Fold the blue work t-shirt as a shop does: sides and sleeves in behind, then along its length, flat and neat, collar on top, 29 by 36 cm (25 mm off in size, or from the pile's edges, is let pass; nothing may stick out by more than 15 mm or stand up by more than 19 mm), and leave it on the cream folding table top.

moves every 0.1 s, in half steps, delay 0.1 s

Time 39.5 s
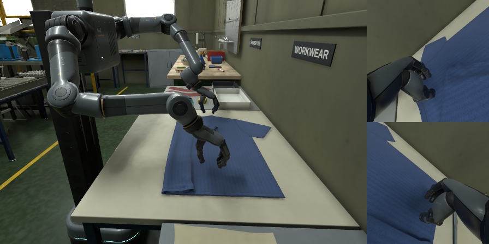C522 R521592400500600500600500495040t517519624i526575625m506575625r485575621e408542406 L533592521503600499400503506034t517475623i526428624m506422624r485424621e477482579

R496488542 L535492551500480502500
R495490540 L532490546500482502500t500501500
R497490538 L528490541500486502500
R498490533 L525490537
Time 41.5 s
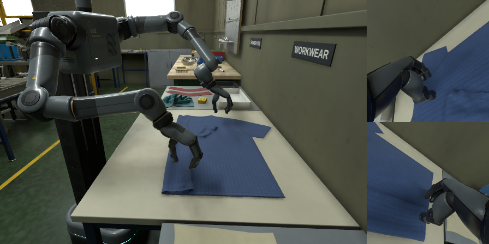C522 R496588388500600500597500474040t517519624i526575625m506575625r485575621e383545405 L547588503500600500400500509038t517480624i526426625m506426625r485426621e488480563

R498500499 L498500499 B500500422
B500500421
B500500422
B500500426
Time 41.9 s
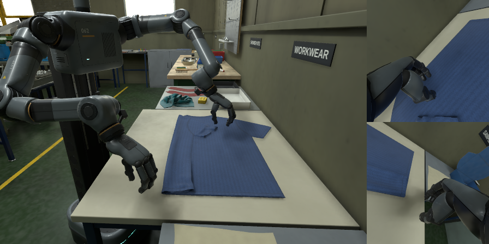C522 R463588364500600500588500452040t517519624i526575625m506575625r485575621e358545406 L540588464500600500405500532038t517480624i526426625m506426625r485426621e497481536

B500500431
B500500436
B500500444
L502500501 B500500453
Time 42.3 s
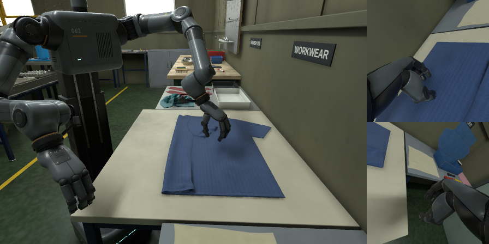C522 R429588349500600500576500435040t517519624i526575625m506575625r485575621e335545413 L525588430500600500414500551038t517480624i526426625m506426625r485426621e499481510

R502500501 B500500463
B500500474
L503500503 B500500486
R505498503 L503500505 B502500496
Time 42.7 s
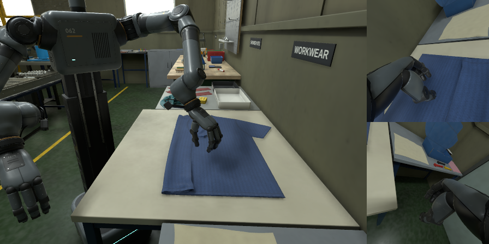C522 R409588344500600500567500426040t517519624i526575625m506575625r485575621e324545419 L514588413500600500421500561038t517480624i526426625m506426625r485426621e498481495

B513500500
B528500501
B540500500
B546500500
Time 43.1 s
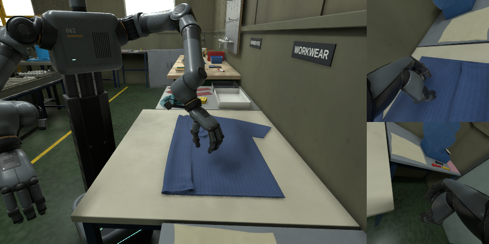C522 R412586341500600499567499425040t517519624i526575625m506575625r485575621e327545415 L517586410501600499421501562038t517480624i526426625m506426625r485426621e501480490

B546500500
B539500500
B526500500
B511500501
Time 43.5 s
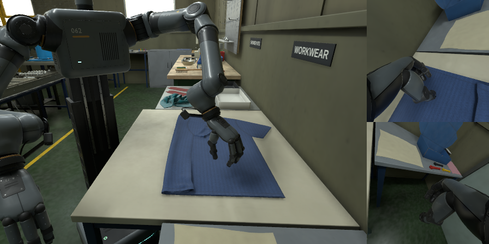C522 R425589324500600501567501425040t517519624i526575625m506575625r485575621e339545400 L530589392500600500421500562038t517480624i526426625m506426625r485426621e513480475

B503500507
B503500517
B507500530
R507504496 L506506499 B511500541
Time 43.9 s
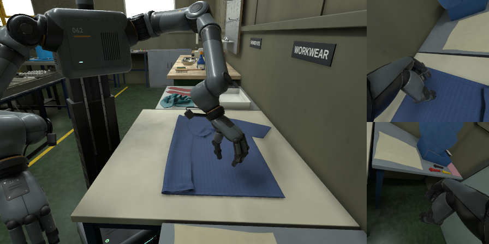C522 R429587323500600500568500427040t517519624i526575625m506575625r485575621e343545396 L533587394501600500420501560038t517480624i526426625m506426625r485426621e516480475

R510504498 L508506500 B514501551
R506500501 B516501559
L501498504 B518501565
B519501570
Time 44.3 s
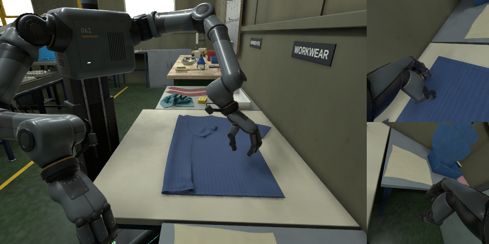C522 R459588325500600500578500438040t517519624i526575625m506575625r485575621e362545385 L551588411500600500412500548038t517480624i526426625m506426625r485426621e521480489

R500500502 B520502575
B521502578
B522502578
B521502576
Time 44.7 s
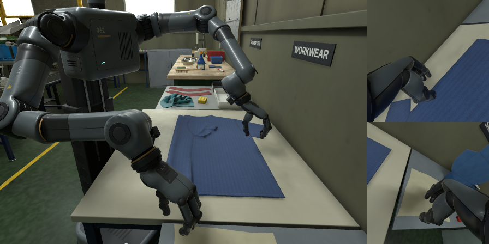C522 R501588338500600500590500457040t517519624i526575625m506575625r485575621e393545374 L571588442500600500404500527038t517480624i526426625m506426625r485426621e525480511

L499498502 B520502573
R498498500 B519501568
B518501561
B515501554
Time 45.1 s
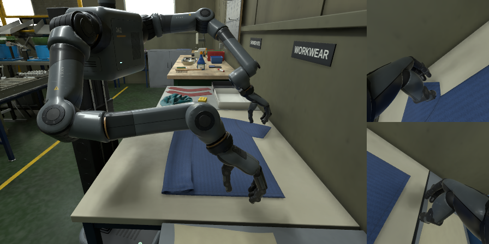C522 R539588359500600500598500478040t517519624i526575625m506575625r485575621e426545370 L585588476500600500400500505038t517480624i526426625m506426625r485426621e524480534

R498500499 L500500498 B513501546
B510501535
L497498497 B507501525
R497498497 B503500513
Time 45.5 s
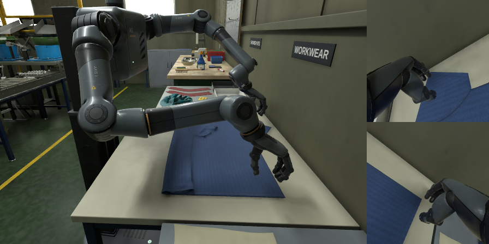C522 R561588377500600500600500492040t517519624i526575625m506575625r485575621e447545372 L589588500500600500400500490038t517480624i526426625m506426625r485426621e520480547

R497500495 L499498496
hold
hold
hold
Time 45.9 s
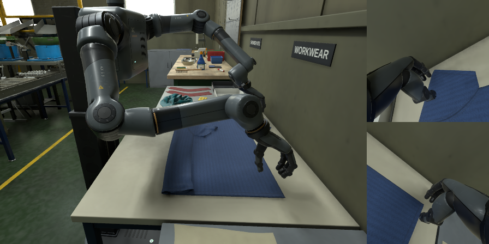C522 R564588380500600500600500495040t517519624i526575625m506575625r485575621e450545372 L589588503500600500401500488038t517480624i526426625m506426625r485426621e520481549

hold
R502506501 L506508499
R504514499 L512514497
R506520499 L518518496500498500500
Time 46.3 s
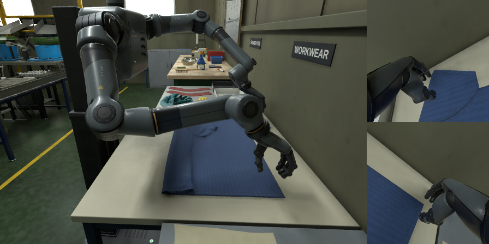C522 R564588380500600500600500494040t517519624i526575625m506575625r485575621e450545372 L590588503500600500401500488038t517480624i526426625m506426625r485426621e520481548

R508524500 L521522495
R508526500 L521526495500498500500
R508526500 L523526494
R508526500 L523526494500498500500
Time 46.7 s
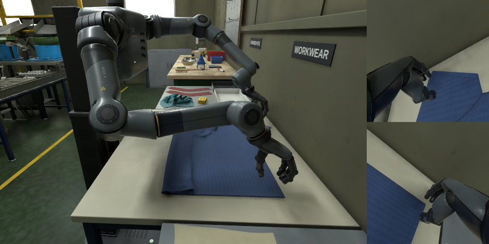C522 R565593379500600500600500495040t517519624i526575625m506575625r485575621e452546374 L594593501500600500401500487038t517480624i526426625m506426625r485426621e521487545

R508528498 L523526494
R508526500 L521526495500498498500
R506524501 L519524495
R506520499 L518520496500498498500
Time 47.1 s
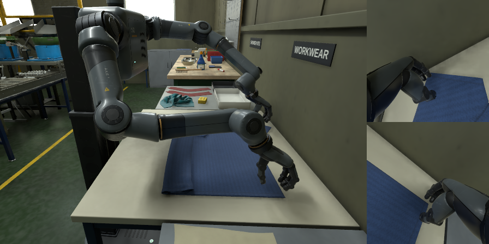C522 R567600379500600500600500495040t517519624i526575625m506575625r485575621e454547376 L599599500500600500401500485038t517480624i526426625m506426625r485426621e522495541

R504516499 L514516497
L508510498
R500502502 L502502500
L500498500500500500500
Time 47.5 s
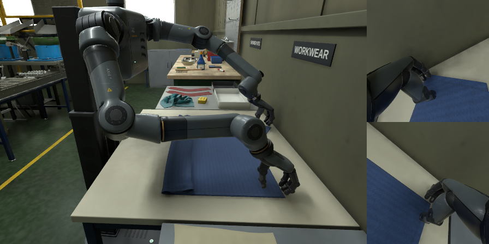C522 R568603379500600500600500495040t517519624i526575625m506575625r485575621e455548377 L602603499500600500401500484038t517480624i526426625m506426625r485426621e521500537

hold
hold
hold
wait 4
R498504500 L502504500
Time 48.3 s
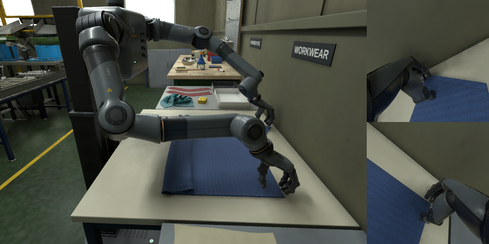C522 R568603379500600500600500495040t517519624i526575625m506575625r485575621e455548377 L602603499500600500401500484038t517480624i526426625m506426625r485426621e521500537

R497510503 L502510500
R497514505 L500514498
R497512505 L500512498
R499510502 L502508500
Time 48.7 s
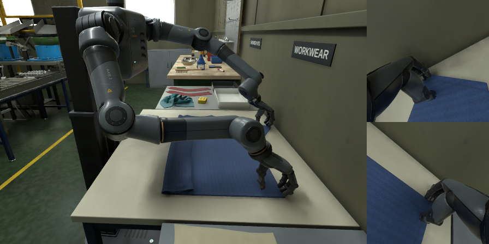C522 R568605380500600500600500495040t517519624i526575625m506575625r485575621e454548378 L602605499500600500401500484038t517480624i526426625m506426625r485426621e521502537

R500508500 L500506500
R500506500 L498506500
R500506502 L500506500
L500504500
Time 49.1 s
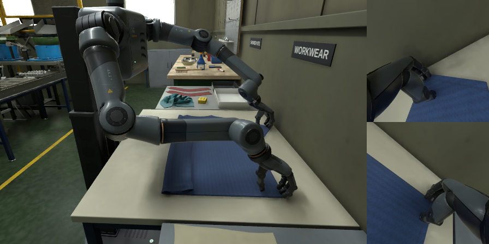C522 R568607380500600500600500495040t517519624i526575625m506575625r485575621e454549378 L602607499500600500401500484038t517480624i526426625m506426625r485426621e521503536

R500502500
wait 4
L500502502i500500499
hold
hold
L500502500
hold
Rt500504500i500497500m500497500r500497500 Lt500497500i500501501m500503500r500503500
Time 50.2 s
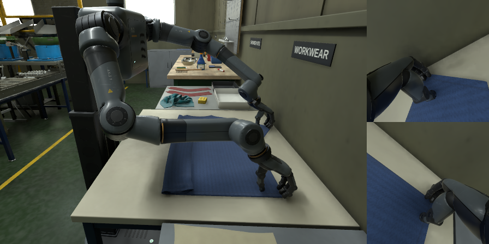C522 R568607380500600500600500495040t517519624i526575625m506575625r485575621e455549379 L602607499500600500401500484038t517480624i526426624m506426625r485426621e521504536

R498504500t500506500i499495500m500495500r500495500 L498504499t500495500i500503501m500505500r500505500
R494506501i499495500m500495500r500495500 L496506499i500504500m500505500r500505500
R494506499t500505500i499494500m500495500r500495500 L494506499t500495500i499505500m500505500r500505500
R496506499t500505500i499494500m500495500r500495500 L494506499t500496500i500505500m500505500r500505500
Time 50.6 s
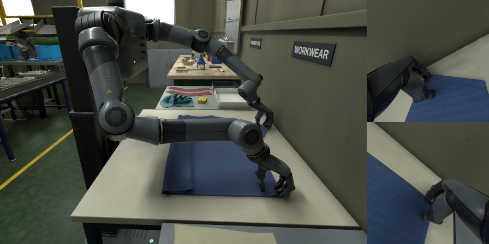C522 R567607380500600500600500495030t516523624i526570625m506570625r485570621e454549379 L602607499500600500401500484031t517477624i526429625m506430625r485430621e521504536

R496506501t500504500i499494500m500495500r500495500 L496506499t500496500i500505500m500505500r500505500
R494506499t500504500i499494500m500495500r500495500 L496506499t500496500i500505500m500505500r500505500
R494506499t500505500i499494500m500495500r500495500 L494506499t500496500i500505500m500505500r500505500
R496506499t500504500i499494500m500495500r500495500 L494506499t500496500i500505500m500505500r500505500
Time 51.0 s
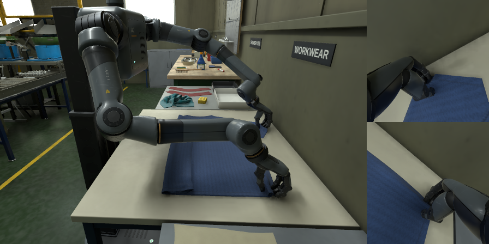C522 R566607380500600500600500495019t517528624i525563625m506564625r486564621e453549378 L601607499500600500401500484020t517472624i525434625m506436625r486437621e521503536

R496506499t500505500i499494500m500495500r500495500 L494506499t500496500i500505500m500505500r500505500
R494506499t500505500i499493500m500495500r500495500 L494506499t500496500i500505500m500505500r500505500
R494506499t500505500i499493500m500495500r500495500 L496506499t500496500i500505500m500505500r500506500
R496506499t500506500i499492499m500495500r500494500 L496506499t500496500i499505500m500505500r501506500
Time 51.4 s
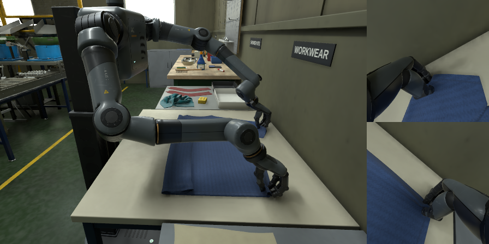C522 R564607380500600500600500495007t516533624i524556626m506558625r486558621e452549378 L599607499500600500401500484009t517467624i525440625m506443625r487443621e521502536

Rt500506500i499492498m500494500r501494500 L496508499t500495500i499505500m500505500r501506500
Rt500506500m500494500r501494500 Lt500495500i499506500m500506500r501506500
R500506500t500502499m500494499r501494500 Lt500495500i499506500m500506500r500505500
Rt501509497i500494498m500497498 Lt500494499i499506499m500505499
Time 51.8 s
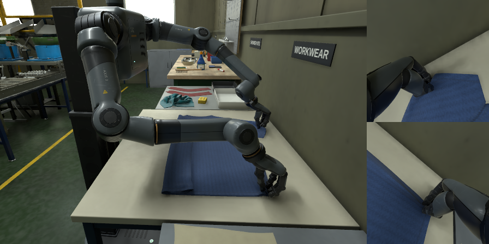C522 R564607381500600500600500495000t516536625i524552625m506553626r487551621e451550378 L599607499500600500401500484000t517464624i524446625m506448625r487450622e521501537

Rt502521493i499488496m500494497 Lt500494499i499506498m500504499
Rt504531487i499482492m500492495 Lt501486495i499508497m500505497
Rt505534485i498480491m500490495 Lt503475490i499514494m500508496
Lt504467484i498519491m500511494
Lt504468485
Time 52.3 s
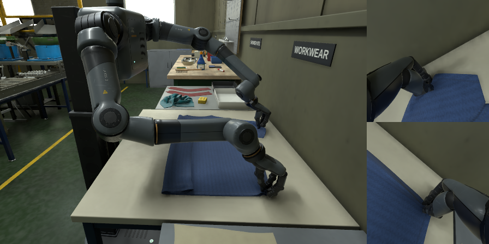C522 R564607381500600500600500495000t516537624i524552625m506552625r487547621e451550378 L599607499500600500401500484000t517462624i524449625m506450625r487452621e521501537

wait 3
R500496498500500498500 L496488501500500498500
R498486499499500496500 L490468500
R496482499501500494500 L490456500501500496500
R494480499501500494500t505532485 L486458501501500494500
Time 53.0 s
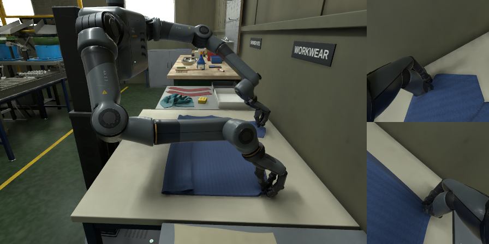C522 R564606380501600500600499495000t516538624i524552625m506552625r487547621e450550377 L598604499501600499401501484000t516462624i524449625m506450625r487452621e522497538

R494480499499500494500 L484460500
R494482501499500494500 L482462500499500496500
R494486501501500494500 L482464500499500496500
R492484500 L480466501501500496500
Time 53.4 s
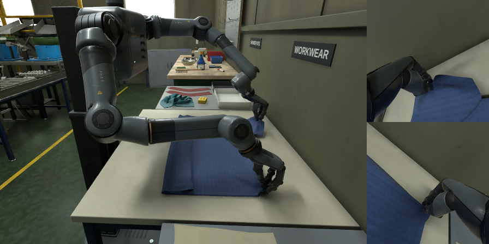C522 R563602381506600499600494495000t515538624i524552625m506552625r487547621e446550377 L594595499505600499401505484000t516462624i524449625m506450625r487452621e522488542

R490484500499500496500 L476468502501500496500
R490486500499500494500 L473468500499500496500
R492486500501500494500 L474468502499500496500
R490486500501500494500 L472470503501500496500
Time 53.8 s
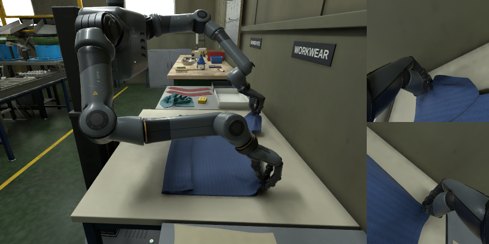C522 R561598381510600499599490495000t515538624i524552625m506552625r487547621e443550376 L590588499509600499402509484000t516462624i524449625m506450625r487452621e520480546

R490486500 L469472501501500496500
R489488498499500496500 L469474499
R489488498499500494500 L467476500499500496500
R488490501501498494500 L467478502e490472511
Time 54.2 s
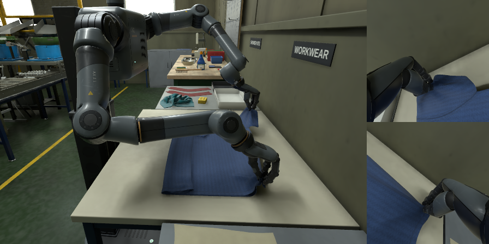C522 R559595381514599499599486495000t515538624i524552625m506552625r487547621e439550375 L583581500512599499402512484000t516462624i524449625m506450625r487452621e518474549

R486492501501500494500 L466480502501500496500
R488490501501500494500 L463482501501500496500
R488492501499500496500 L461484501501500496500
R488492501499500496500 L464486503501500496500
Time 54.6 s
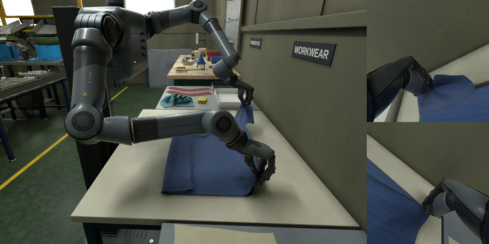C522 R556593381518598499598482495000t515538624i524552625m506552625r487547621e434550376 L576576500516599499402516484000t516462624i524449625m506450625r487452621e516469552

R486494501501500494500 L462488503499500496500
R486494501501500494500 L461490501499500496500
R486496501499500496500 L461494501501500496500
R487498499499500496500 L463496501501500496500
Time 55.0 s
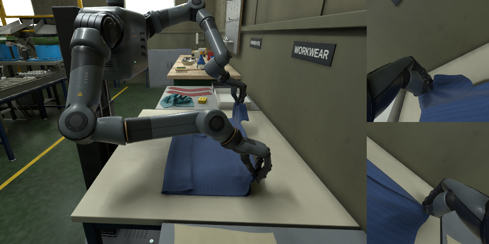C522 R554592381522597499597478495000t515538624i524552625m506552625r487547621e430551376 L567574500520598498403519484000t516462624i524449625m506450625r487452621e514466555

L478498501
hold
hold
R500500500 L500502500
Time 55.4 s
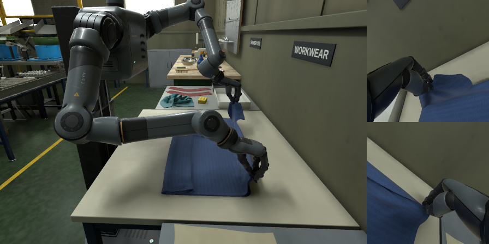C522 R552591381524597499597476495000t515538624i524552625m506552625r487547621e428551377 L563573501522598499404521484000t516462624i524449625m506450625r487452621e514466556

hold
hold
hold
hold
hold
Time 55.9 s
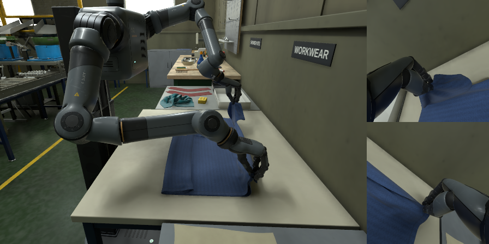C522 R552591381524597499597476495000t515538624i524552625m506552625r487547621e428551376 L563573501521598499403521484000t516462624i524449625m506450625r487452621e514466556

R494500501499500496500 L482500500500500498500
R488500501501500494500 L465500500499500496500
R485500499501500494500 L459502502501498494500
R486498501501500494500 L460504504501498494500
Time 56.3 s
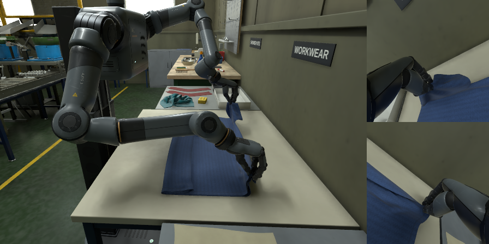C522 R551591381527596499596473495000t515538624i524552625m506552625r487547621e425551377 L558573501523597499404523484000t516462624i524449625m506450625r487452621e514466557

R486502501499500496500 L461508501499500496500
R488504501499500496500 L464510503499500496500
R488506501501500494500 L464514503501500494500
R488504501501500494500 L463516501
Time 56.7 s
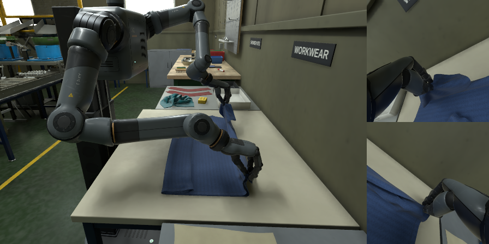C522 R548592381530595498595470495000t515538624i524552625m506552625r487547621e421551379 L550575502527596498405526484000t516462624i524449625m506450625r487452621e514468557

R487506499499500496500 L465516500501500496500
R489508498499500494500 L467518502501500494500
R490510500501500494500 L466522502
R488510501501500494500 L467524502499500496500
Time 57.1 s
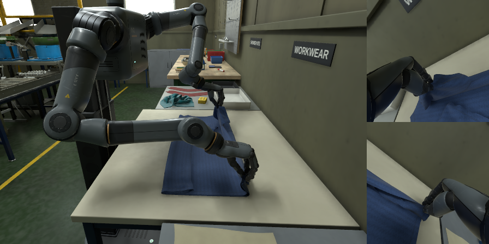C522 R545593381534594498594466496000t515538624i524552625m506552625r487547621e418552381 L542579502531595498406530484000t516462624i524449625m506450625r487452621e516472555

R490508500 L469526501499500494500
R490512500499500496500 L472528503501500494500
R490512500499500494500 L474528502501500496500e511534477
R490512500501500494500 L476530502501500496500e514526464
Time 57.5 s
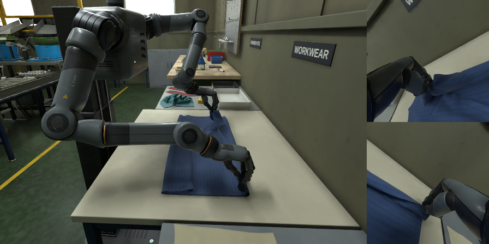C522 R543596381538593498592462496000t515538624i524552625m506552625r487547621e414553384 L536585502534594498407533484000t516462624i524449625m506450625r487452621e519479552

R492514500501500494500 L476530502501500494500e516524447
R494514499 L480530501e514520445
R496508499500500498500 L487518499500500498500e508510463
hold
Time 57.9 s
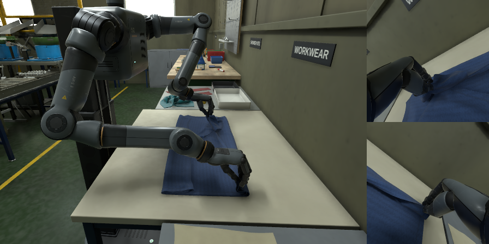C522 R542598382541591498591459496000t515538624i524552625m506552625r487547621e412554387 L531591502537593498408536484000t516462624i524449625m506450625r487452621e522485542

hold
hold
Lm500511494
hold
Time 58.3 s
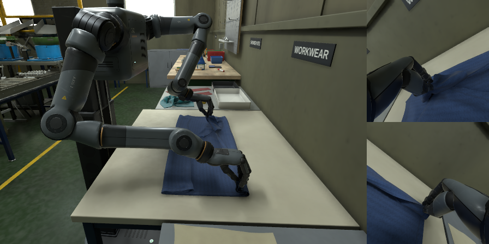C522 R542598382541591498591459496000t515538624i524552625m506552625r487547621e412554387 L531591502537593498408536484000t516462624i524449625m506450625r487452621e522485540

hold
hold
hold
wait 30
R498504500500500498500 L494512499500500498500e503514485
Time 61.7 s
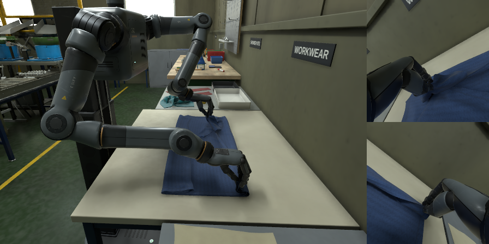C522 R542598382541591498591459496000t515538624i524552625m506552625r487547621e412554387 L531591502537593498408536484000t516462624i524449625m506450625r487452621e522485540

R496510501499500496500 L486522501499500496500e507524468
R496512499501500496500 L484526502501500496500e506526464
R493512498501500496500 L484524500501500496500e503526462
R494512499499500496500 L484524500e501526469
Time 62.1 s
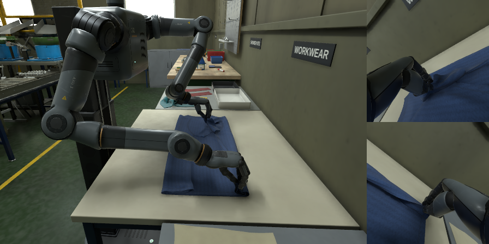C522 R541600382544590498590456496000t515538624i524552625m506552625r487547621e411555389 L528596503539592498409539484000t516462624i524449625m506450625r487452621e523489535

R494512499499500496500 L484524502499500496500e500528473
R496512499499500496500 L484526502e498528467
R496512499499500496500 L485524499501500498500e497528470
L491514498501500498500
